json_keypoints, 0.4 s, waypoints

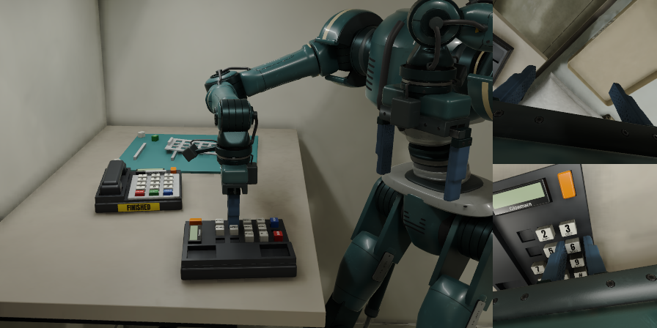R 460 -74 44, 0 0 -100, -47 -88 0, 26. L 397 309 238, 0 0 -100, 0 100 0, 110. Base. Camera 980 802 497, -50 -80 -32, -85 53 1
{"right": {"points": [460.1, -73.5, 164.1, 471.2, -53.4, 44.1, 449.6, -94.2, 44.1]}, "left": {"points": [397.4, 309.4, 358.0, 397.4, 374.4, 238.0, 397.5, 244.4, 238.0]}, "base": [0.0, 0.0, 0.000]}

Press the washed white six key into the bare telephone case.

{"right": {"points": [460.9, -72.5, 178.3, 474.0, -48.3, 58.4, 448.9, -95.9, 58.2]}, "left": {"points": [397.4, 309.3, 357.6, 397.4, 374.3, 237.6, 397.4, 244.3, 237.6]}, "base": [-0.3, -0.2, 0.000]}
